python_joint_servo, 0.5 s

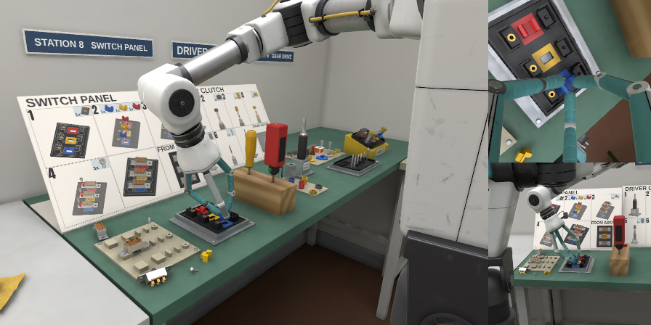R joints 95 32 -117 101 -98 91 48, 436 -204 48, -7 -45 -89, -92 -32 23, 12, tips 0 -14 199, 9 6 198, -11 7 199. Torso joints 375. Camera 32 340 377, 52 -80 -30, -83 -55 4
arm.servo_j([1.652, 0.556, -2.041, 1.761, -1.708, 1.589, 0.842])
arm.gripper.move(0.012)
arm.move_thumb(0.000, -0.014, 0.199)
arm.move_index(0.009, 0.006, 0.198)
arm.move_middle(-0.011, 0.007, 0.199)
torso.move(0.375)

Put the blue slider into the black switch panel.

arm.servo_j([1.624, 0.549, -2.045, 1.730, -1.714, 1.574, 0.859])
arm.gripper.move(0.000)
arm.move_thumb(0.000, -0.012, 0.198)
arm.move_middle(-0.009, 0.003, 0.198)
